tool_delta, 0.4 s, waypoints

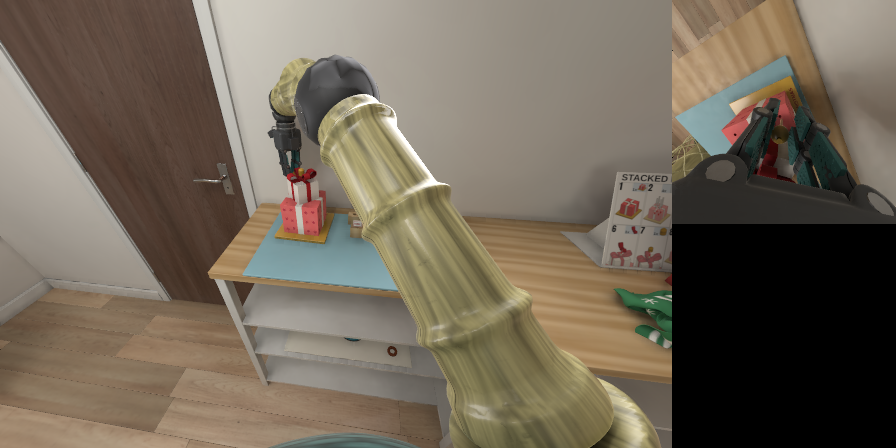R -165 333 804, 0 100 0, 78 0 63, 23. Camera 544, 0 58 81, 100 0 0

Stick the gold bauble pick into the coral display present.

R500498502500500500498
